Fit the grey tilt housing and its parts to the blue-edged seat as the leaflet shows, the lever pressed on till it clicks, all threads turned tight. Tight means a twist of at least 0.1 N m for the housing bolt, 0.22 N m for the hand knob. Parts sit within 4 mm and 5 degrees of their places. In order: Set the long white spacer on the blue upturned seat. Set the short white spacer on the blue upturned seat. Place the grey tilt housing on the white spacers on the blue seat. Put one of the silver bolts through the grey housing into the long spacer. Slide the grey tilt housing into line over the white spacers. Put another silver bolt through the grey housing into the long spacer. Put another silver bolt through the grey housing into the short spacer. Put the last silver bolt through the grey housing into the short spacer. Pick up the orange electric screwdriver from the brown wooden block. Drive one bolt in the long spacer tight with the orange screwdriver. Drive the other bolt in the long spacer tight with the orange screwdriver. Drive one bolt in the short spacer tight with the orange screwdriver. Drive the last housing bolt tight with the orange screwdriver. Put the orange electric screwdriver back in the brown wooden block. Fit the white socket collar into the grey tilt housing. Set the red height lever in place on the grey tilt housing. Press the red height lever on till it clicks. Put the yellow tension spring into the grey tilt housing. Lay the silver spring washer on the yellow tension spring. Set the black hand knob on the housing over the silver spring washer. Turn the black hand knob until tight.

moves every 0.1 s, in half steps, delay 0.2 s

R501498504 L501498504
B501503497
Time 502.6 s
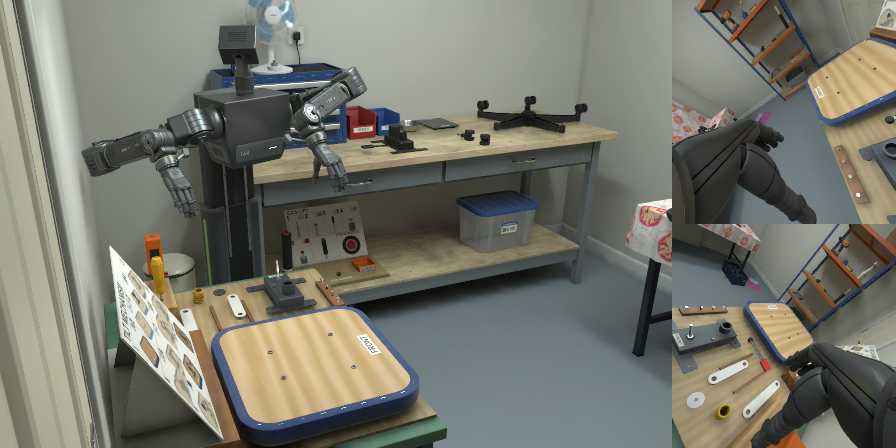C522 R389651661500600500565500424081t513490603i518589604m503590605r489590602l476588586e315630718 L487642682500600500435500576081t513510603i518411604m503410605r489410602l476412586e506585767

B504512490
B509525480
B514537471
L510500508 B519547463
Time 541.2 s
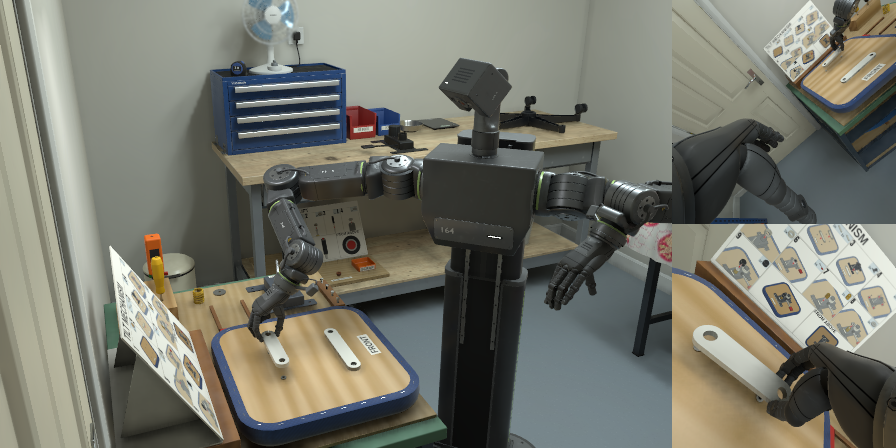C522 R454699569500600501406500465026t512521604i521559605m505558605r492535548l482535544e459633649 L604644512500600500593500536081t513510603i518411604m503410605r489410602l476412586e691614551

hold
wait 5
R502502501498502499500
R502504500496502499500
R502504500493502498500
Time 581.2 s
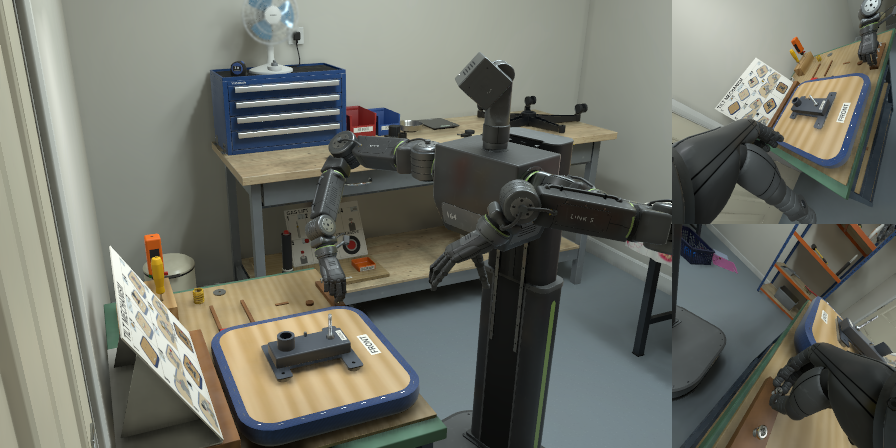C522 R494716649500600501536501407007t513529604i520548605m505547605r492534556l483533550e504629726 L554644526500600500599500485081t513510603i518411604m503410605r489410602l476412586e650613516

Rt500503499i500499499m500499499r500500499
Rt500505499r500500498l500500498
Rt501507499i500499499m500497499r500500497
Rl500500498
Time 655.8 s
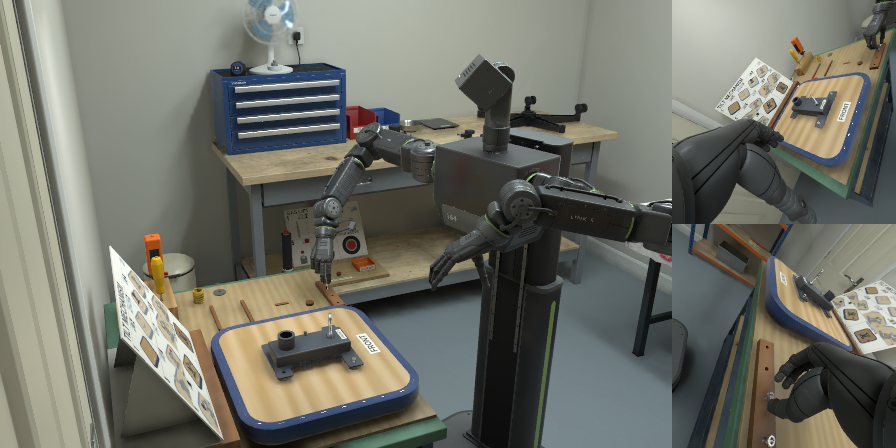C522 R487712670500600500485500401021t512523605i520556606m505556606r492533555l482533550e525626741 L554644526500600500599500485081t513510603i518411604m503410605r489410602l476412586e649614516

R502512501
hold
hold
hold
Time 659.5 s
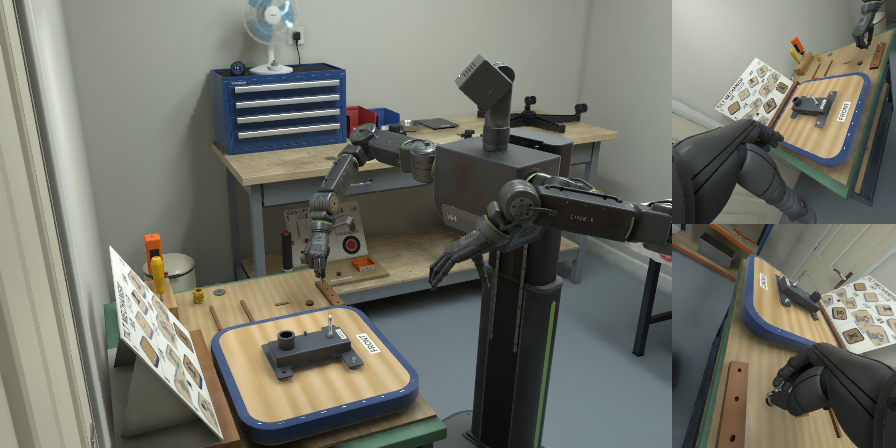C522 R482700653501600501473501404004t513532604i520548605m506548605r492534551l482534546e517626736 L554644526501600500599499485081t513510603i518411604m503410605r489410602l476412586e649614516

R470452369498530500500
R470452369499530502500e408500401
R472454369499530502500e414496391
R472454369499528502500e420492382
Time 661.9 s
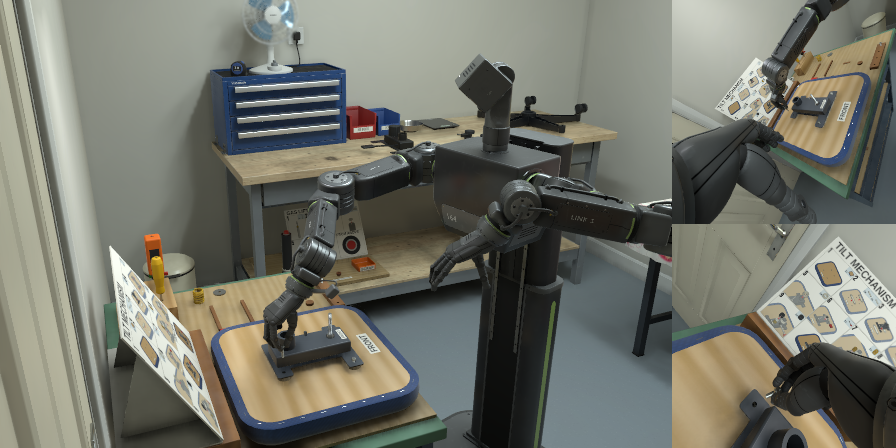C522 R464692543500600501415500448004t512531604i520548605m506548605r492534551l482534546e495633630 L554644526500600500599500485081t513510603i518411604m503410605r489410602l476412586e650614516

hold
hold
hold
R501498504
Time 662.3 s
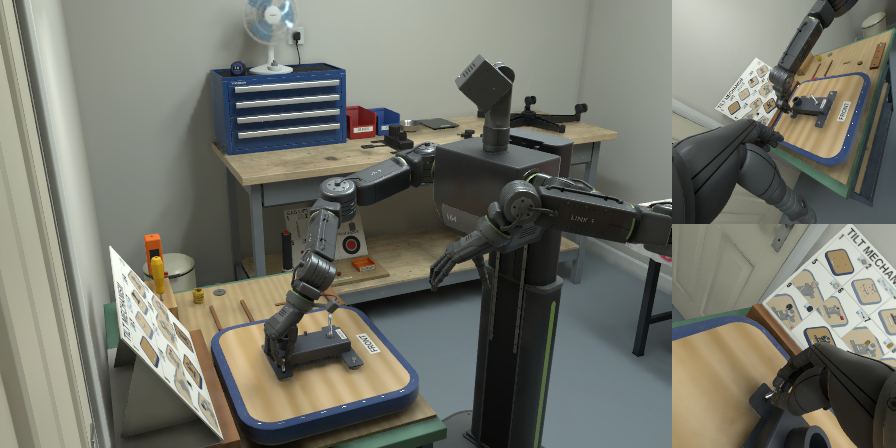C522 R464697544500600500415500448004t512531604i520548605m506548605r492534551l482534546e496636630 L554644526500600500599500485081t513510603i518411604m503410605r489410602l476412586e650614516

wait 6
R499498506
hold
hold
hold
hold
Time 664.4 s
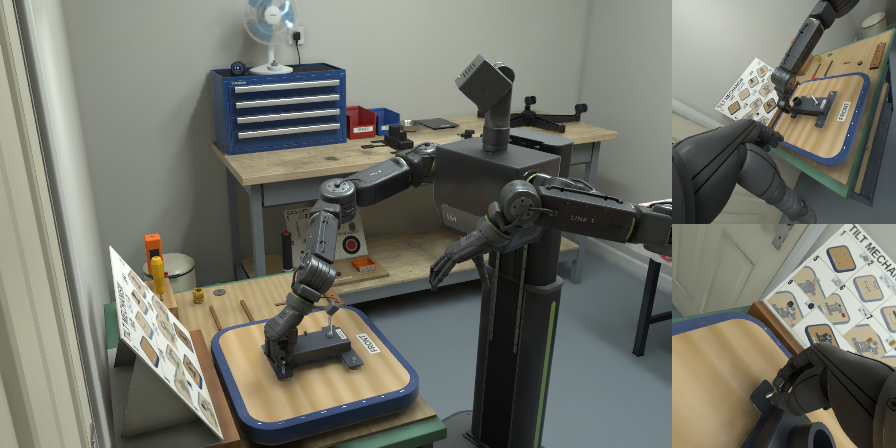C522 R464699544500600501415500448004t512531604i520548605m506548605r492534551l482534546e496637630 L554644526500600500599500485081t513510603i518411604m503410605r489410602l476412586e650614516

R503510503
R501510504
R501506504
hold
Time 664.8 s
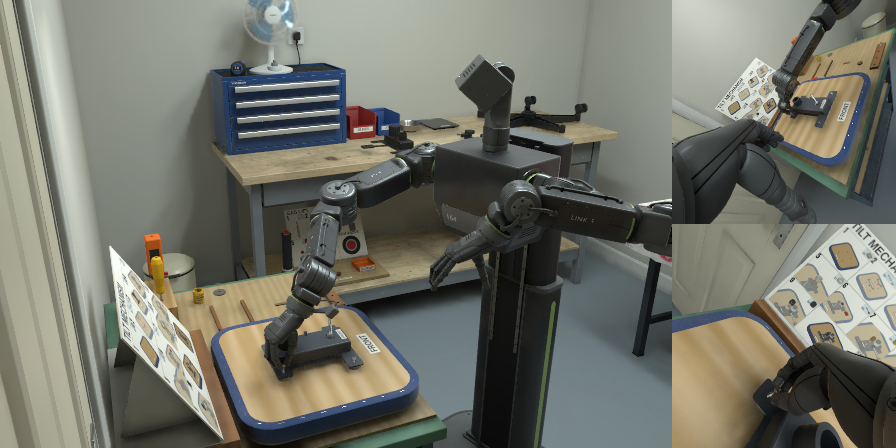C522 R464701544500600500415500448004t512531604i520548605m506548605r492534551l482534546e496638630 L554644526500600500599500485081t513510603i518411604m503410605r489410602l476412586e650614516

hold
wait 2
Rt500502499i500499500m500498499
Rt499500500i500499500m500499500
Rt500499500i500501500m500501500
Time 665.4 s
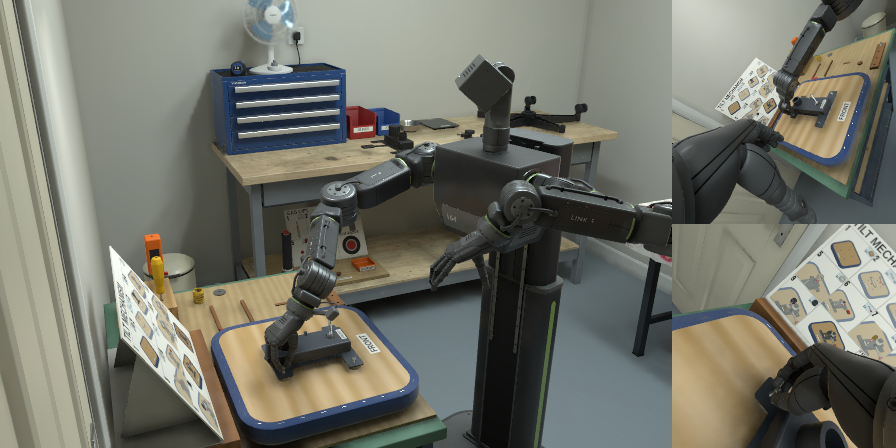C522 R464701544500600500415500448005t512531604i520548605m506548605r492534551l482534546e497638630 L554644526500600500599500485081t513510603i518411604m503410605r489410602l476412586e650614516

Rt500498500i500502500m500502500
Rt500498500i500503500m500503500
Rt500497500i500504500m500503500
Rt500494500i500506500m500506500r500500502l500500501
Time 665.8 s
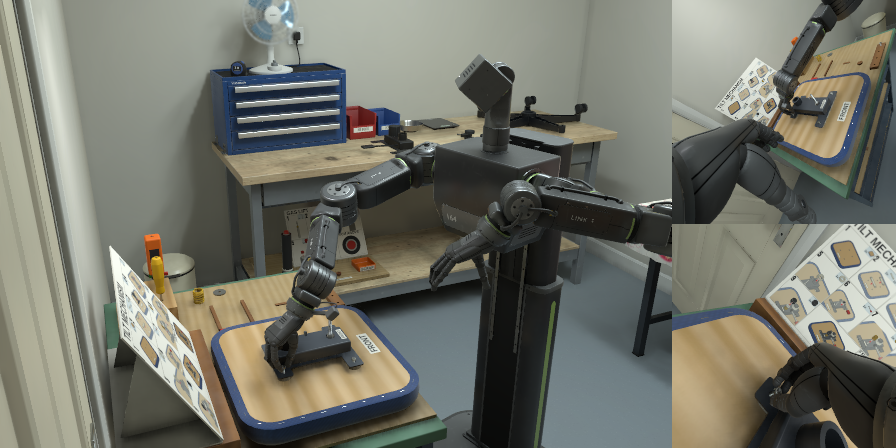C522 R464701544500600500415500448008t512529605i520550605m506550605r492534551l482534546e497638630 L554644526500600500599500485081t513510603i518411604m503410605r489410602l476412586e650614516

Ri500504500
Rt501496500i500503500
Rr500500502l500500501
Rl500500501
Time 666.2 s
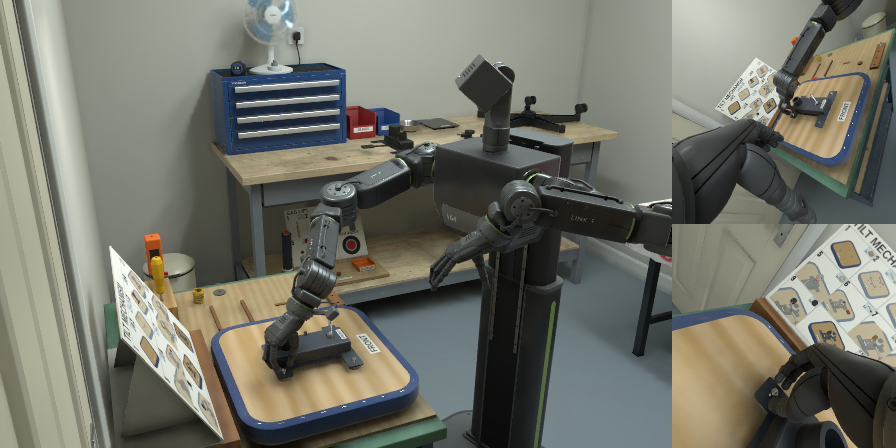C522 R464701544500600500415500448020t512523605i520555605m506555605r492534553l482534547e497638630 L554644526500600500599500485081t513510603i518411604m503410605r489410602l476412586e650614516

Rr500499502l500499503
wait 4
R501488504
R501474504
R501444504
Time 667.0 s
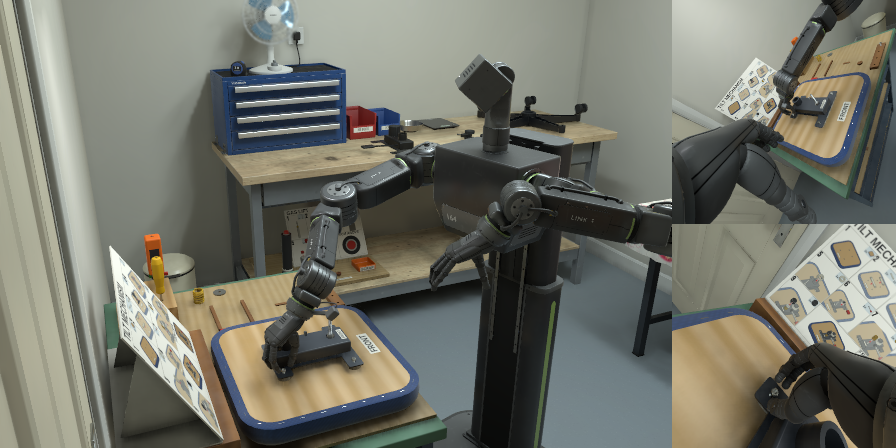C522 R464701544500600500415500448020t513523605i520555605m506556605r492533556l482533550e496638630 L554644526500600500599500485081t513510603i518411604m503410605r489410602l476412586e650614516

R501418504
R501396512498500500500e479442517
R502390524498498499500
R503406555495496497500
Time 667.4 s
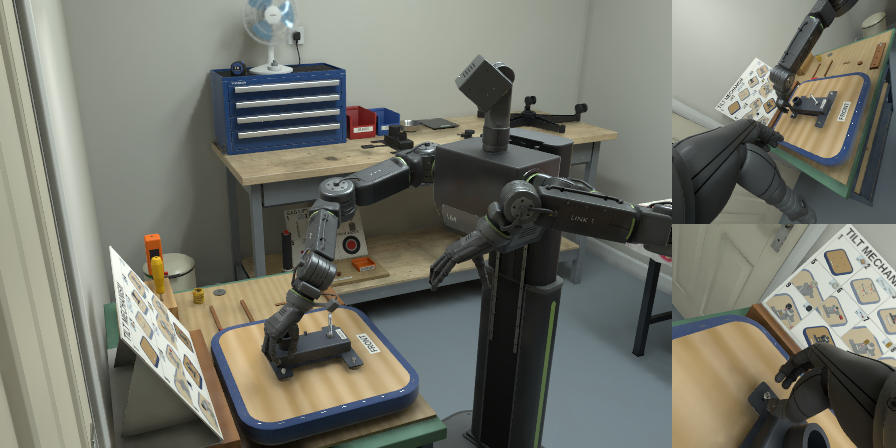C522 R464692544500600500415500448020t513523605i520555605m506556605r492533556l482533550e494633632 L554644526500600500599500485081t513510603i518411604m503410605r489410602l476412586e650614516

R502432586495494495500
R503460616492490494500
R504480637492488492500
R505494649490488492500e461494664
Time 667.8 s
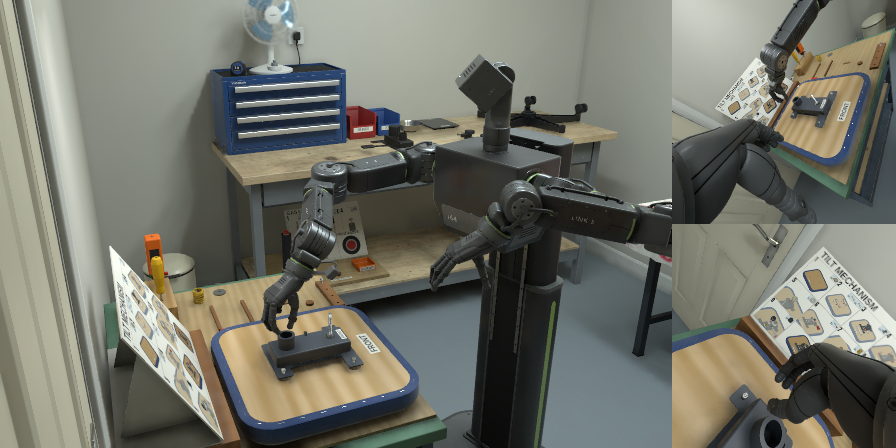C522 R464678553501600498416499446020t513523605i520555605m506556605r492533556l482533550e487625646 L554644526500600500599500485081t513510603i518411604m503410605r489410602l476412586e650614516

R508502652492488492500
R510506654492488492500
R512510653494486493500
R512514653496486493500
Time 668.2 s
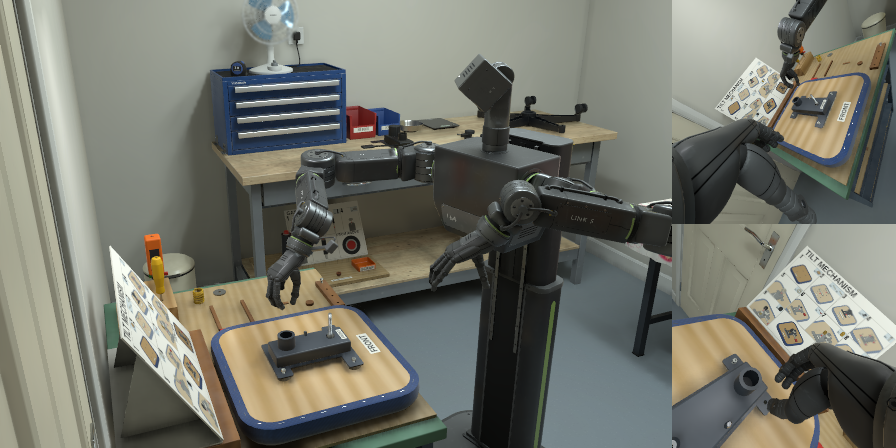C522 R465677575504600492420499440020t513523605i520555605m506556605r492533556l482533550e482625673 L554644526500600500599500485081t513510603i518411604m503410605r489410602l476412586e650614516

R514518651497488495500
R517526648499490496500
R523532647502490500500
R527540644504490501500
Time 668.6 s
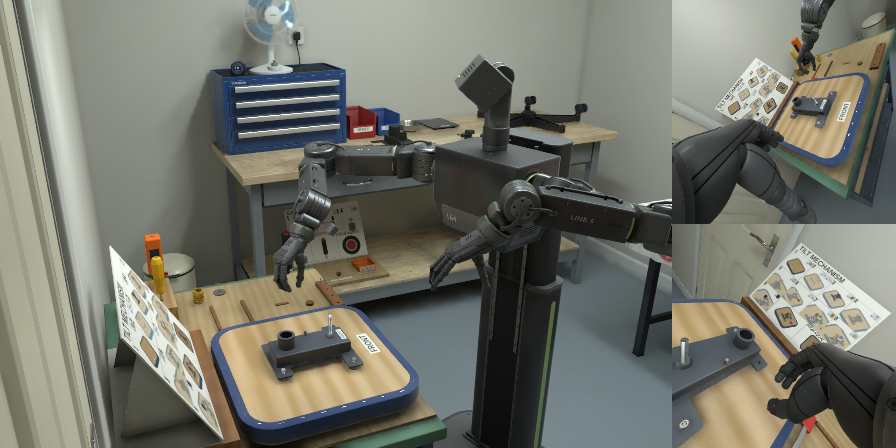C522 R468679600508599489424499435020t513523605i520555605m506556605r492533556l482533550e487626698 L554644526500600500599500485081t513510603i518411604m503410605r489410602l476412586e650614516

R527542644505490503500
R526544642505490503500
R528544641505490503500
R530546641507490502500
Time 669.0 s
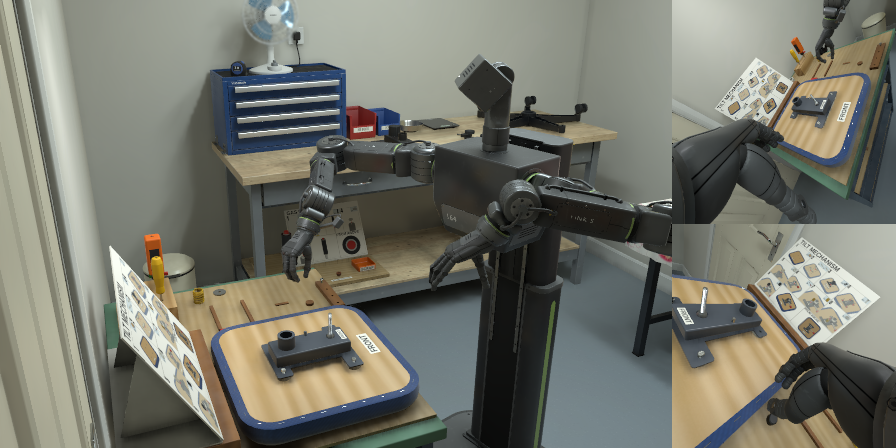C522 R472685623507599491428499431020t513523605i520555605m506556605r492533556l482533550e498628719 L554644526500600500599500485081t513510603i518411604m503410605r489410602l476412586e650614516

R530548639507492504500
R530548639508492506500e604486580
R529550637506492507500e604482574
R531548637506492507500e606480565
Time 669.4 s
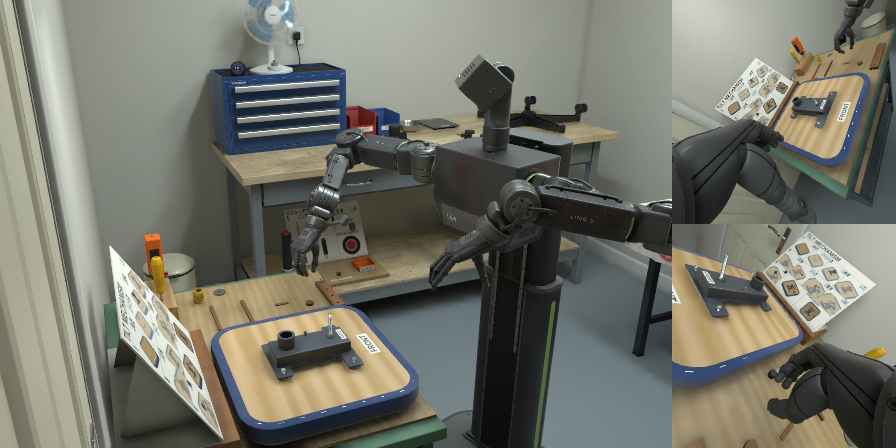C522 R476693645505600494432499427020t513523605i520555605m506556605r492533556l482533550e515626735 L554644526500600500599500485081t513510603i518411604m503410605r489410602l476412586e650614516

R531548635505492505500e596474547
R528550623505492505500e578472535
R523552605505494505500
R516546574505496503500
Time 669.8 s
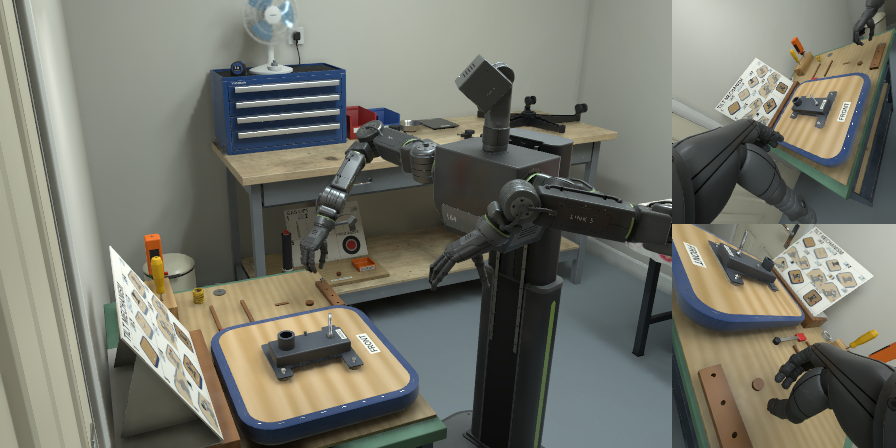C522 R481701667502600497435499424020t513523605i520555605m506556605r492533556l482533550e531622744 L554644526500600500599500485081t513510603i518411604m503410605r489410602l476412586e649614516

R511536547
R506522523502498500500
hold
hold
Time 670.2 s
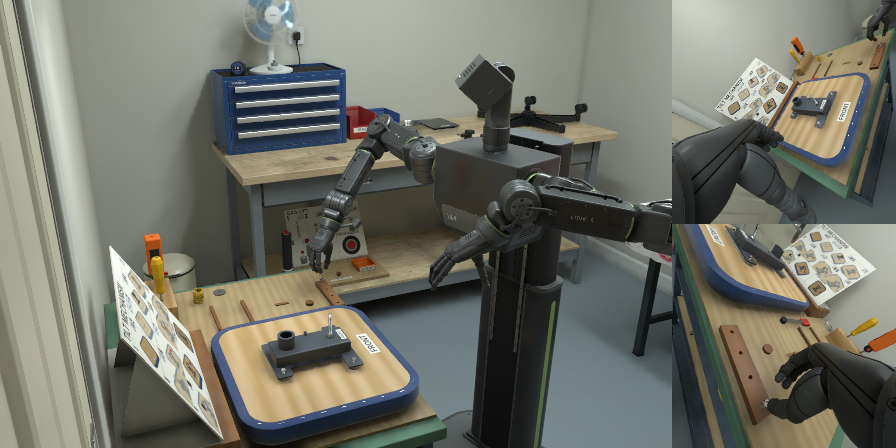C522 R484708679500600499437500422020t513523605i520555605m506556605r492533556l482533550e534620745 L554644526500600500599500485081t513510603i518411604m503410605r489410602l476412586e649614516

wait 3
R502500500
R501500498
hold
hold
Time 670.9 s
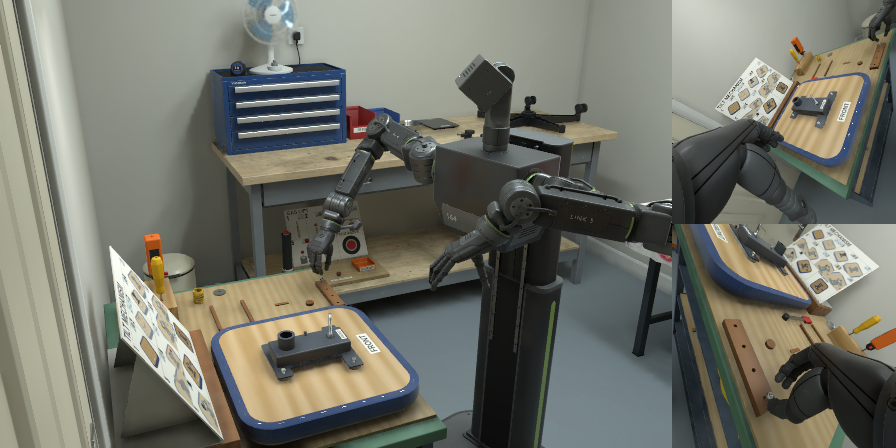C522 R484709680500600500437500422020t513523605i520555605m506556605r492533556l482533550e534620745 L554644526500600500599500485081t513510603i518411604m503410605r489410602l476412586e649614516

hold
R500506500500500502500
R500514500
R498524500
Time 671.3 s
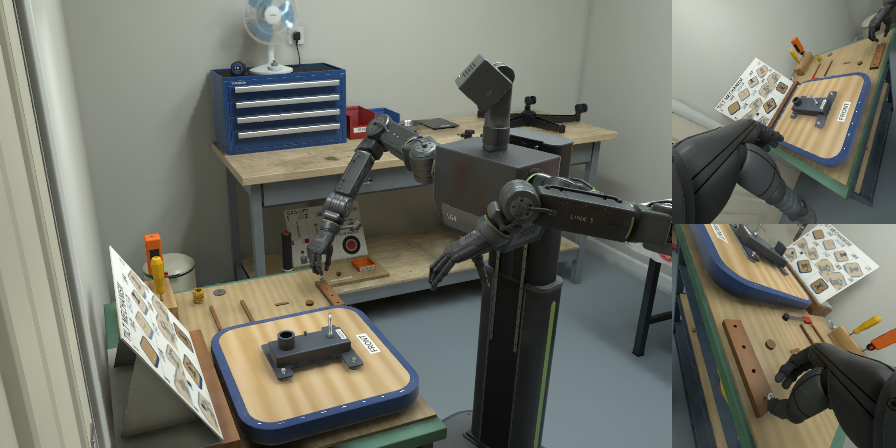C522 R483709680500600500437500422020t513523605i520555605m506556605r492533556l482533550e534620745 L554644526500600500599500485081t513510603i518411604m503410605r489410602l476412586e649614516

R498528500
R498526500
R500520502
R502512501
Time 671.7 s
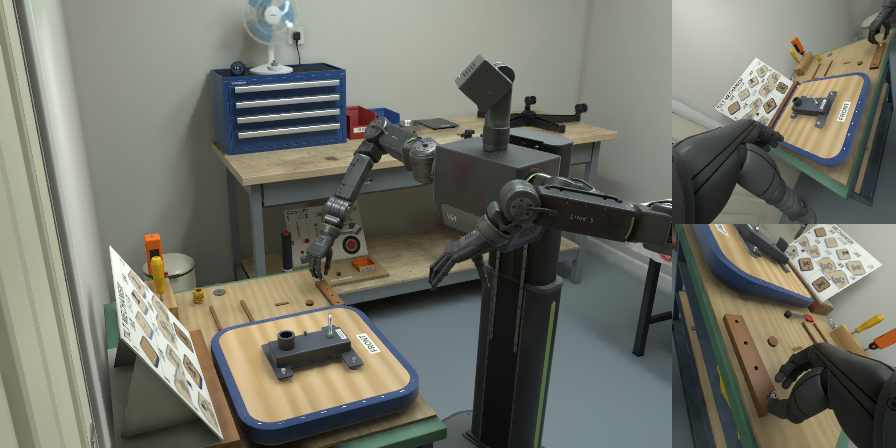C522 R483713680499600500437500422020t513523605i520555605m506556605r492533556l482533550e532623744 L554644526500600500599500485081t513510603i518411604m503410605r489410602l476412586e649614516

hold
hold
hold
hold
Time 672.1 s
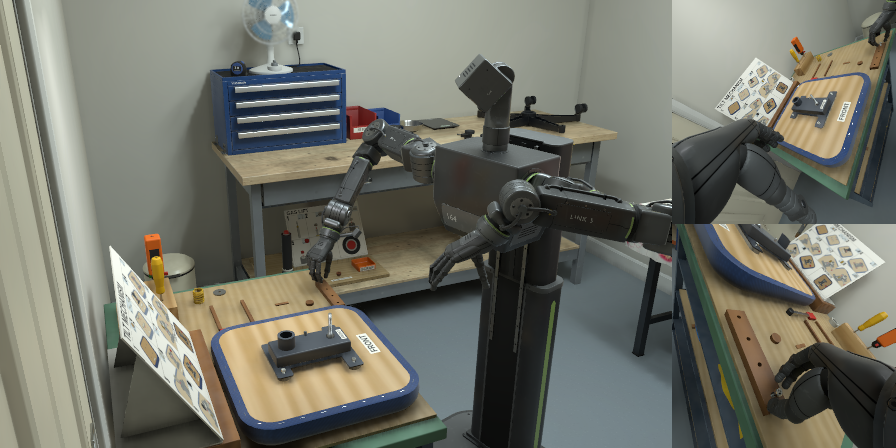C522 R483715680500600500437500422020t513523605i520555605m506556605r492533556l482533550e531624744 L554644526500600500599500485081t513510603i518411604m503410605r489410602l476412586e649614516

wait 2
Rt500505500i500496500m500494500
hold
Rt500505500
Rt500505500i500496501m500494500
Rt500505500i500496501m500494500
Rt500505500i500495500m500494500
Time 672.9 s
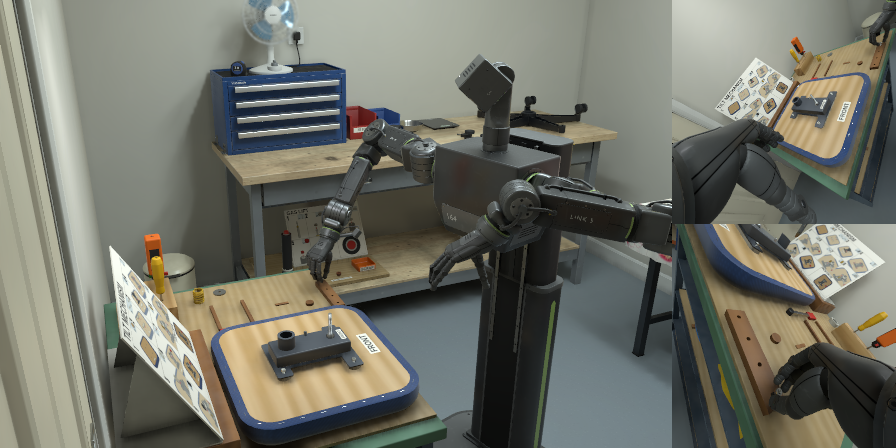C522 R483715680500600500437500422010t513528605i520551605m506549606r492533556l482533550e531624744 L554644526500600500599500485081t513510603i518411604m503410605r489410602l476412586e649614516

Rt500500499i500493499m499499499
Rt500503499i500496499m499497498
Rt500507498m499495498r500501499l501500499
Rt500508498i499500499r500500498l501500498
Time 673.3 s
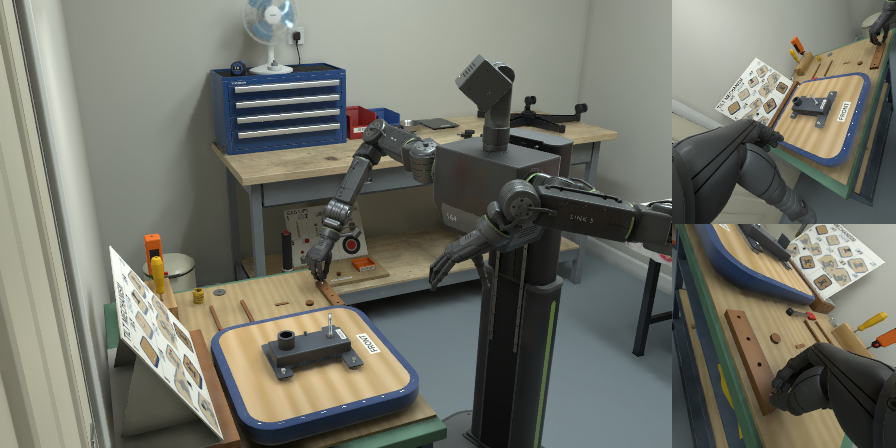C522 R483715680500600500437500422005t513529605i520545605m505547606r492533556l482533550e531623744 L554644526500600500599500485081t513510603i518411604m503410605r489410602l476412586e649614516

Rm500496499r500500497
Rt500506498l500500498
R502498500i500498500r500500498l500500498
R502496500
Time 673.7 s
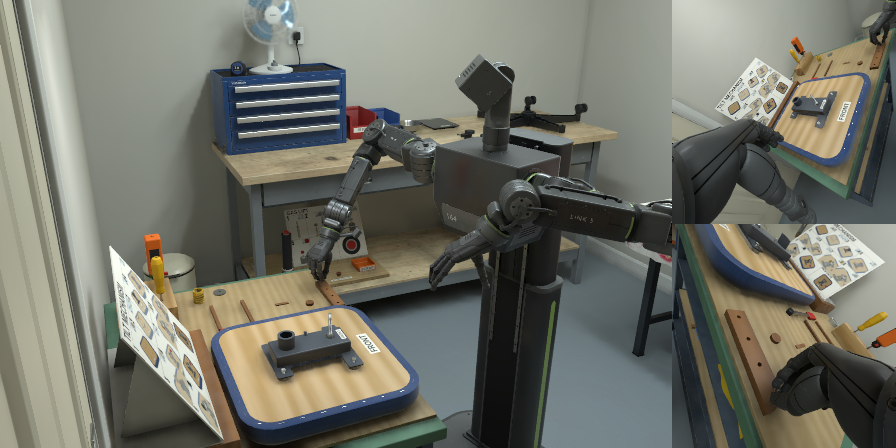C522 R483715680499600500437500422003t513531605i520547605m505546606r492534553l482533548e531624744 L554644526500600500599500485081t513510603i518411604m503410605r489410602l476412586e649614516

R502492500
R502488501t499505499m500496498r499501499l500501499
R502488501
hold
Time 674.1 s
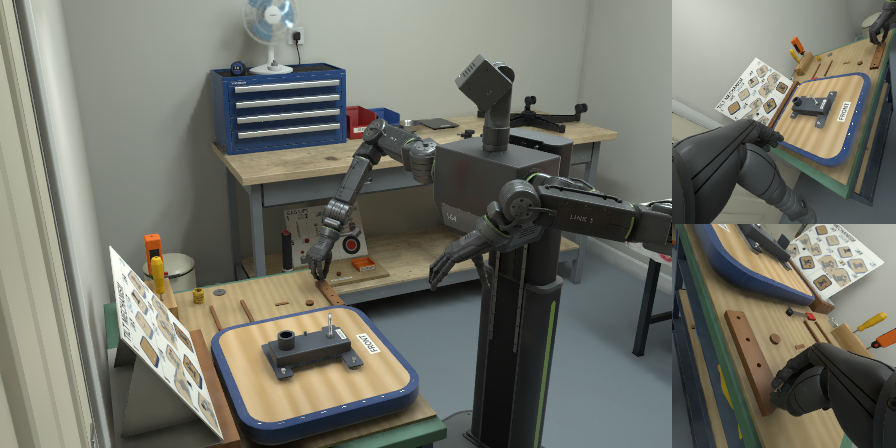C522 R483714680499600500437500422003t513531605i520546606m505546606r492534552l482533547e532623744 L554644526500600500599500485081t513510603i518411604m503410605r489410602l476412586e649614516

hold
hold
hold
R502492500
R502482500
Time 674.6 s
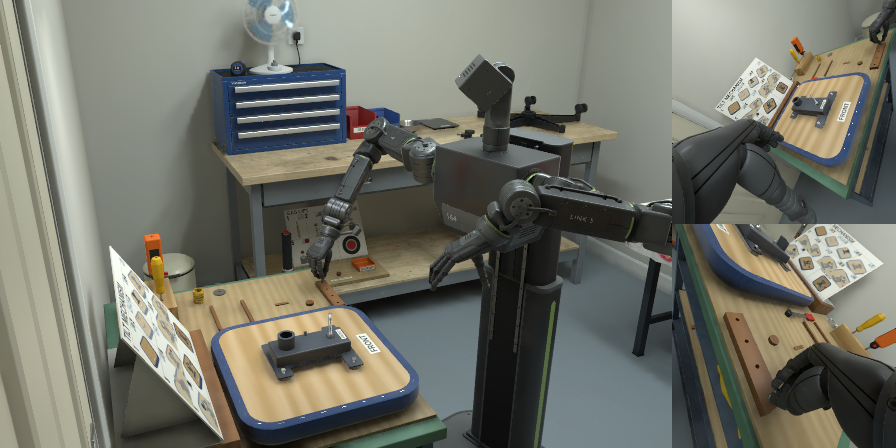C522 R483713680499600500437500422003t513531605i520546606m505546606r491534551l482534546e532622744 L554644526500600500599500485081t513510603i518411604m503410605r489410602l476412586e649614516

R501468496
R499456486500502500500
R491450461500508500500
R486450433500512500500
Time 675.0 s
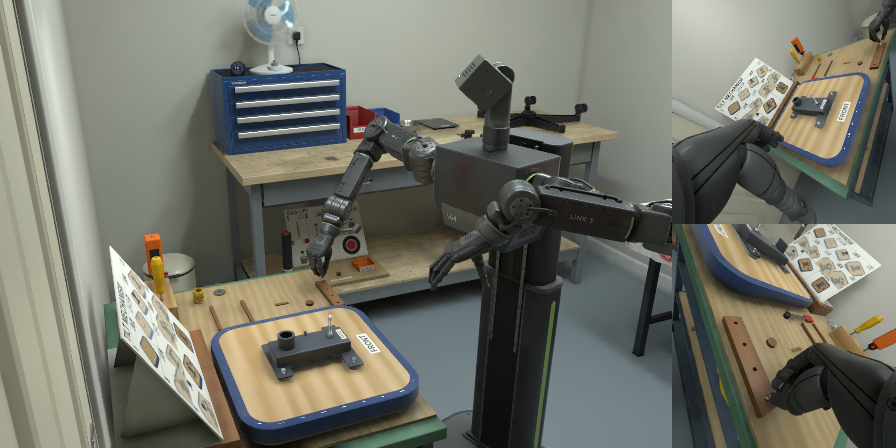C522 R483709679500600500437500422003t513531605i520546606m505546606r491534551l482534546e533621744 L554644526500600500599500485081t513510603i518411604m503410605r489410602l476412586e649614516

R476452403500518500500
R471456381500522500500
R466458366500524502500
R464460361499526502500
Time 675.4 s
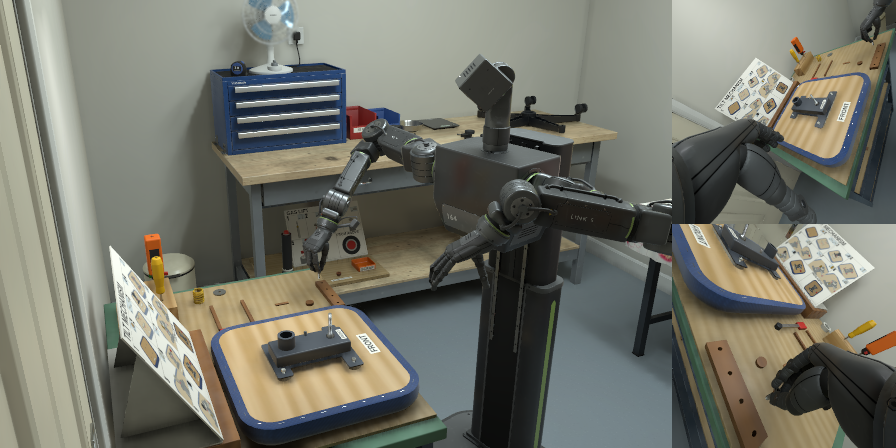C522 R479702666500600500431501428003t513531605i520546606m505546606r491534551l482534546e527625742 L554644526500600500599500485081t513510603i518411604m503410605r489410602l476412586e649614516

R466462358499526502500
R468464358499526502500
R468466358498526500500e380494371
R468470358498526500500
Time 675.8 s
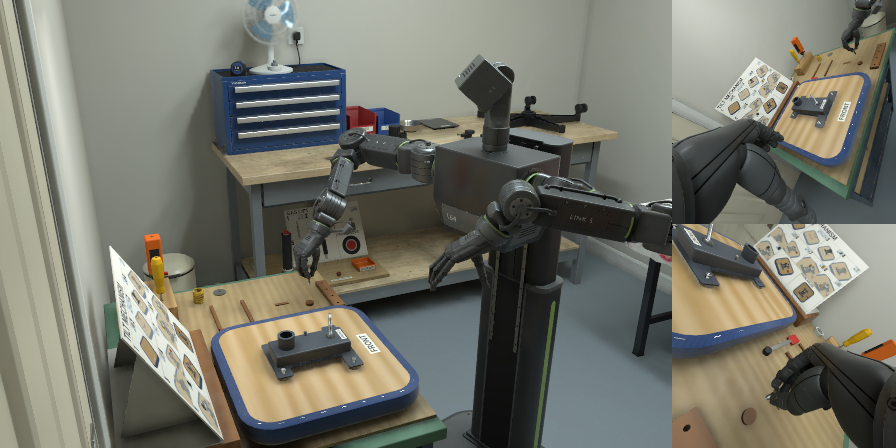C522 R473696643500600501421500439003t513531605i520546606m505546606r491534551l482534546e506627728 L554644526501600500599499485081t513510603i518411604m503410605r489410602l476412586e649614516

R468476358500526500500
R468484358500526502500
R467490356500526502500
R467494356499526502500
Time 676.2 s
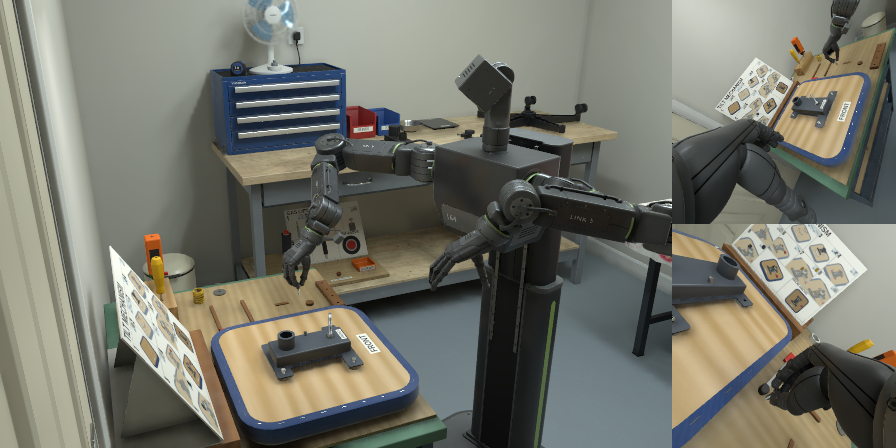C522 R467692620500600501413501451003t513531605i520546606m505546606r491534551l482534546e489626704 L554644526500600500599500485081t513510603i518411604m503410605r489410602l476412586e650614516

R467498356498526500500e468502335
R468500358498526500500
R468502358498526500500
R468506360499524502500
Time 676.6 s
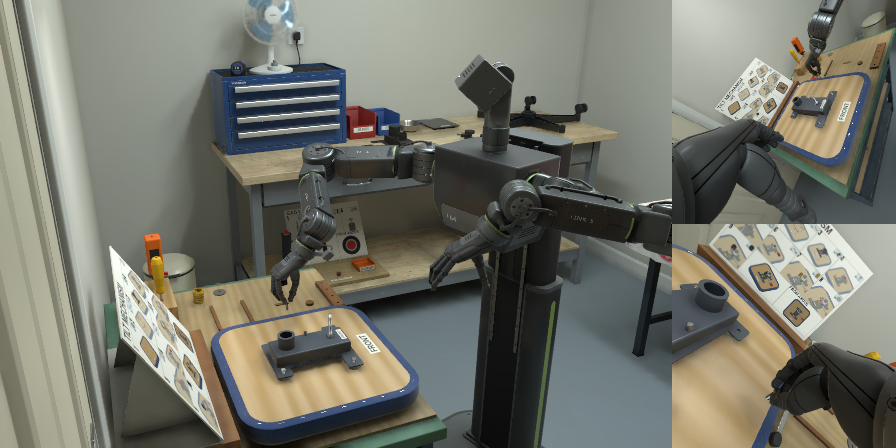C522 R461691596500600501407501464003t513531605i520546606m505546606r491534551l482534546e482626678 L554644526500600500599500485081t513510603i518411604m503410605r489410602l476412586e650614516

R470514376499522502500
R475524397499518502500
R483528430498514500500
R491528461
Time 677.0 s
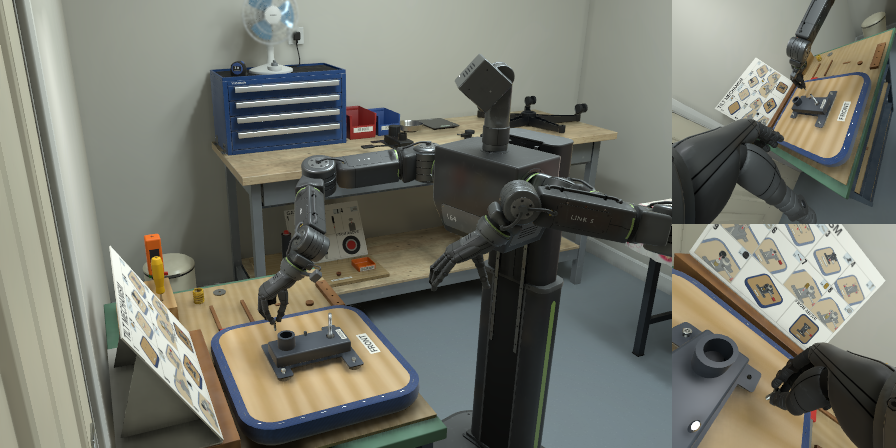C522 R455693574500600501403500477003t513531605i520546606m505546606r491534551l482534546e485630654 L554644526500600500599500485081t513510603i518411604m503410605r489410602l476412586e650614516

R494520485
hold
hold
hold
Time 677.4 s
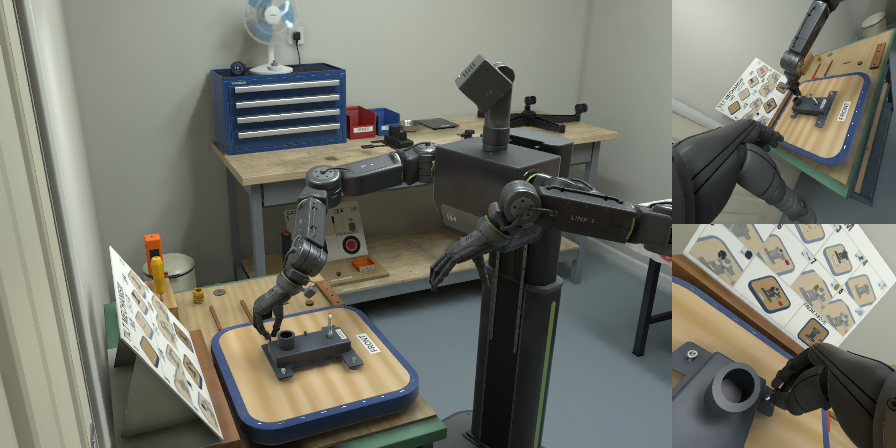C522 R454697569500600501402500480003t513530605i520546606m505546606r491534551l482534546e487633647 L554644526500600500599500485081t513510603i518411604m503410605r489410602l476412586e650614516

hold
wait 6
R499498506
hold
hold
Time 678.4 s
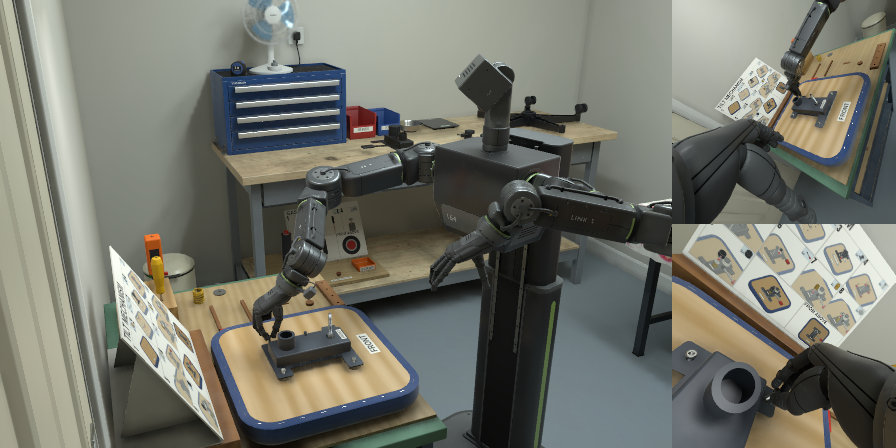C522 R454697569500600500402500480003t513530605i520546606m505546606r491534551l482534546e487633647 L554644526500600500599500485081t513510603i518411604m503410605r489410602l476412586e650614516

hold
Rt498506498i499497499
hold
hold
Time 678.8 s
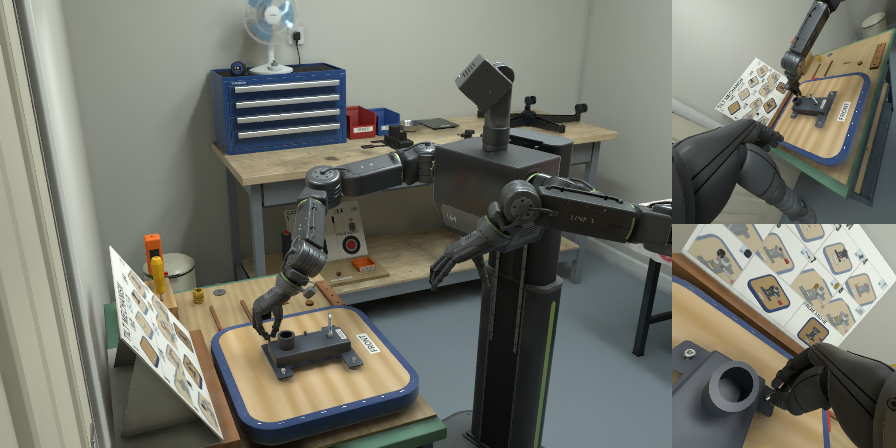C522 R454697569500600500402500480003t513531605i520546606m505546606r491534551l482534546e487633648 L554644526500600500599500485081t513510603i518411604m503410605r489410602l476412586e650614516

R500500502
R500500500
R500502500
R502502500
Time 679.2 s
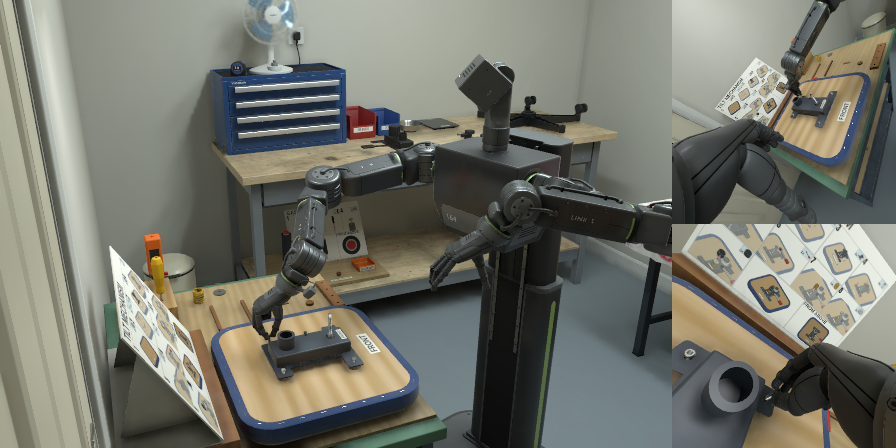C522 R454697569500600500402500480003t512530605i520546605m505546606r491534551l482534546e487633648 L554644526500600500599500485081t513510603i518411604m503410605r489410602l476412586e650614516

R500506502
R500508502t501506498i499499499
R500510502
R500510502e502502493
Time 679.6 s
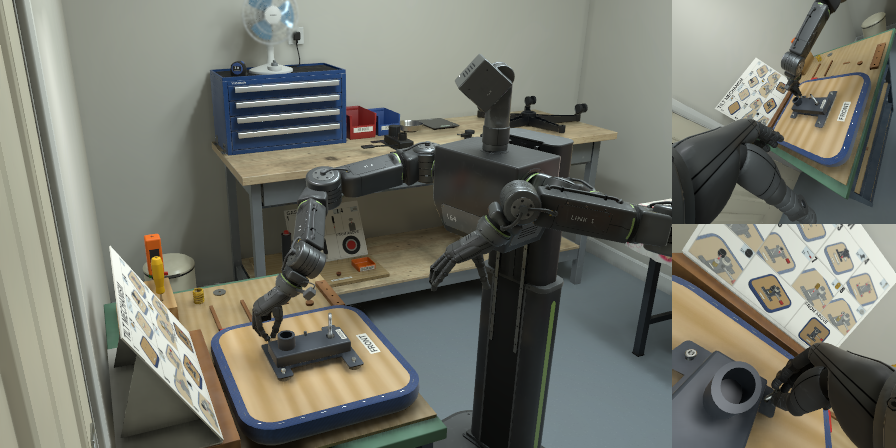C522 R454698569500600500402500480003t512530605i520545605m505546606r491534551l482534546e487634647 L554644526500600500599500485081t513510603i518411604m503410605r489410602l476412586e650614516

R500510502e502500493
R500510502
R500510502
R501510504
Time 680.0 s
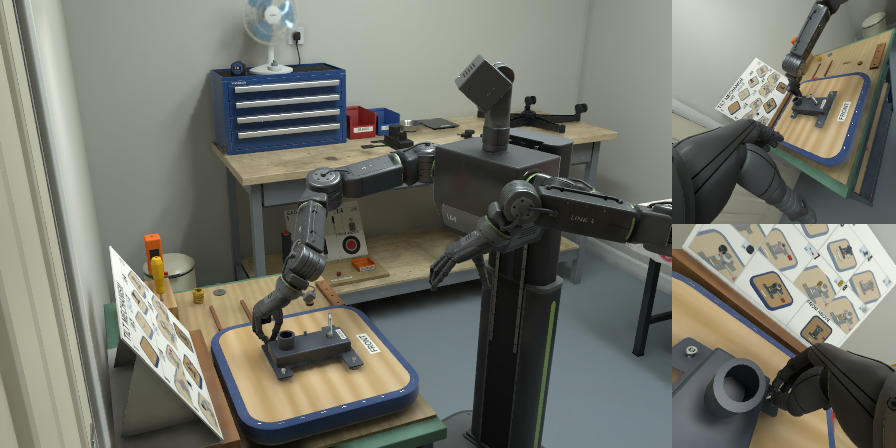C522 R454700569500600500402500480004t512531605i520547605m505546606r491534551l482534546e487634647 L554644526500600500599500485081t513510603i518411604m503410605r489410602l476412586e650614516

hold
hold
R500504502
hold
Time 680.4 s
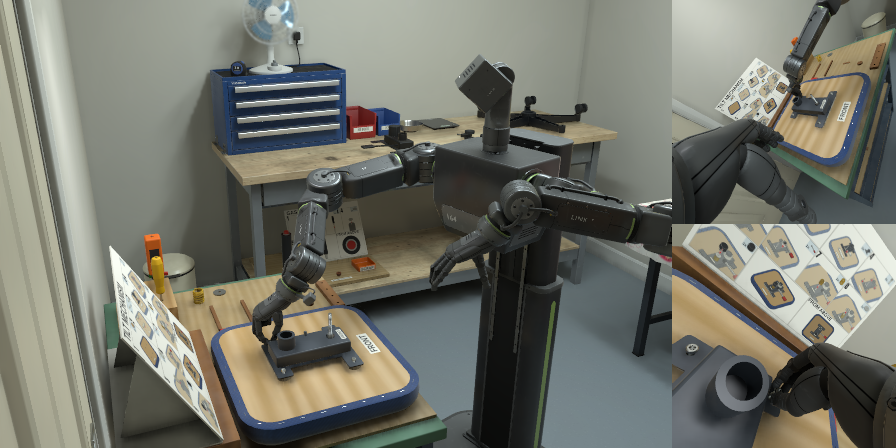C522 R454701569500600500402500480003t512531605i520546605m505546606r491534551l482534546e487634646 L554644526500600500599500485081t513510603i518411604m503410605r489410602l476412586e650614516

hold
hold
hold
hold
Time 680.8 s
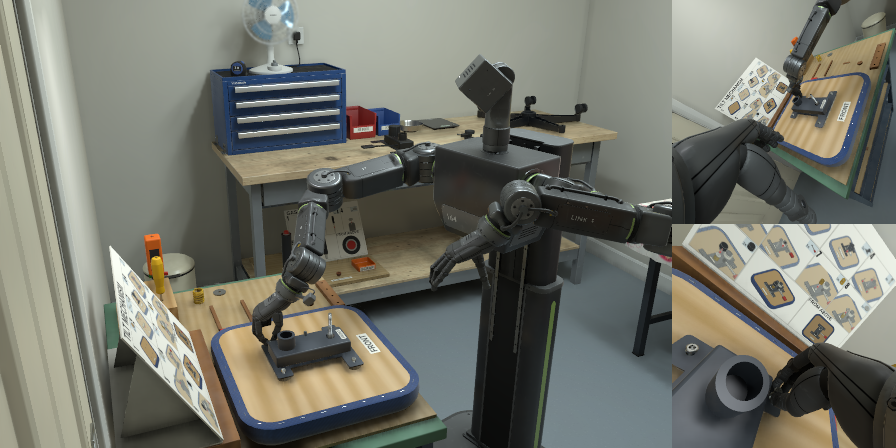C522 R454701569500600500402500480004t512530605i520547605m505546606r491534551l482534546e487635646 L554644526500600500599500485081t513510603i518411604m503410605r489410602l476412586e650614516

hold
R501498504
R501496504
hold
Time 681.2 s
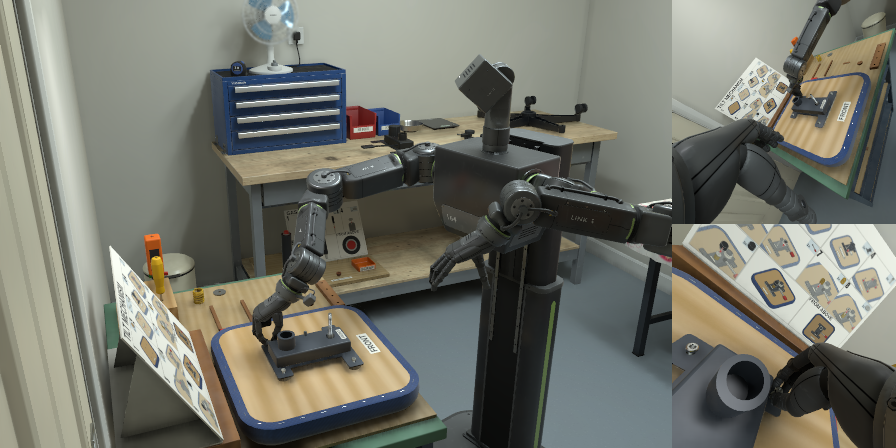C522 R454701569500600500402500480004t512530605i520547605m505546606r491534551l482534546e487635646 L554644526500600500599500485081t513510603i518411604m503410605r489410602l476412586e650614516

R501496504
hold
hold
hold
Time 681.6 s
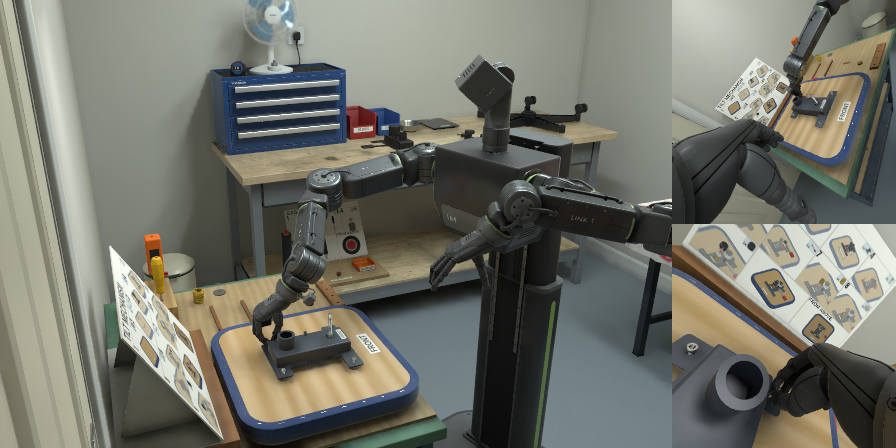C522 R454701569500600500402500480004t512530605i520547605m505546606r491534551l482534546e487634647 L554644526500600500599500485081t513510603i518411604m503410605r489410602l476412586e650614516

hold
R501498504
hold
hold
R500496502
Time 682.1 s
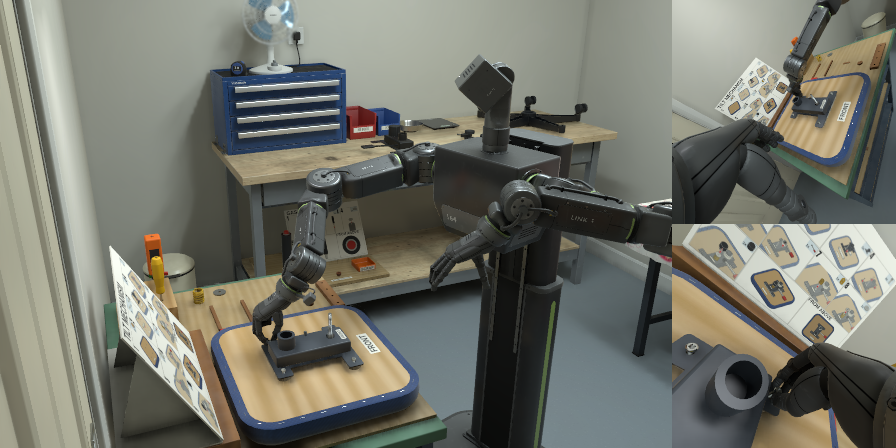C522 R454701569500600500402500480004t512530605i520547605m505546606r491534551l482534546e487634647 L554644526500600500599500485081t513510603i518411604m503410605r489410602l476412586e650614516

R500494502
R501492504
hold
Rt502506499i499496499m500497499
hold
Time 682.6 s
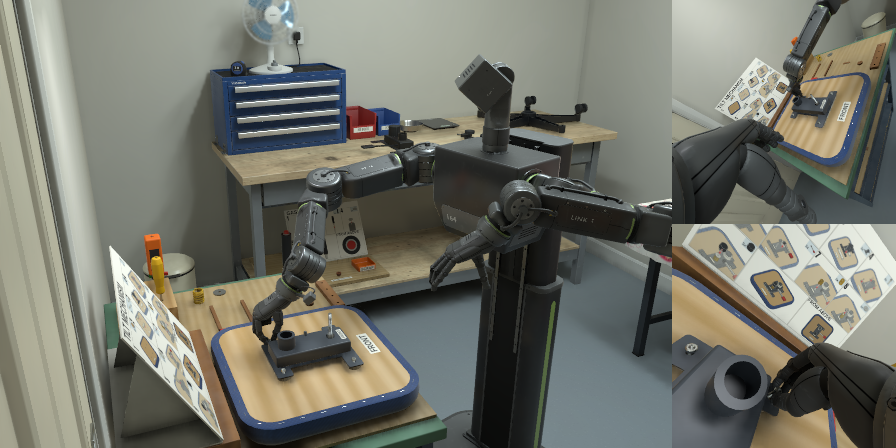C522 R454700569500600500402500480004t512530605i520547605m505546606r491534551l482534546e487634647 L554644526500600500599500485081t513510603i518411604m503410605r489410602l476412586e650614516

hold
hold
hold
R501502504
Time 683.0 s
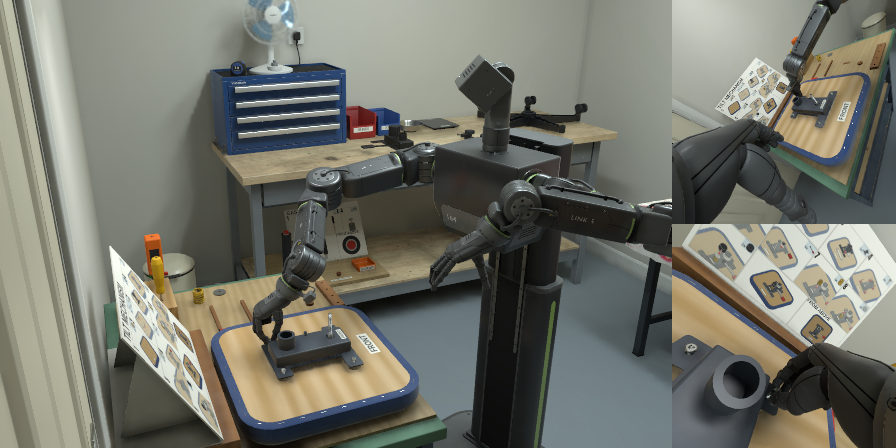C522 R454700569500600500402500480004t513530605i520547606m505545606r491534551l482534546e487634647 L554644526500600500599500485081t513510603i518411604m503410605r489410602l476412586e650614516

R501504504
R501506504t499506498m500498499
R500506502
R500506502
